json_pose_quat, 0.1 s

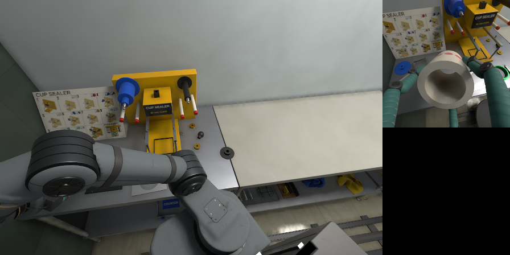R 458 327 274, 66 -42 -63, -7 -86 50, 105. Base. Head -31 48. Camera 8 129 806, 57 -34 -75, -51 -86 0
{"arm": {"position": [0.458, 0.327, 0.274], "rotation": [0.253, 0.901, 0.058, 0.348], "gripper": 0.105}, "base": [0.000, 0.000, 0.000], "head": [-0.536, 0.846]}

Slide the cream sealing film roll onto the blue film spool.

{"arm": {"position": [0.467, 0.294, 0.286], "rotation": [0.299, 0.864, 0.100, 0.392], "gripper": 0.066}}
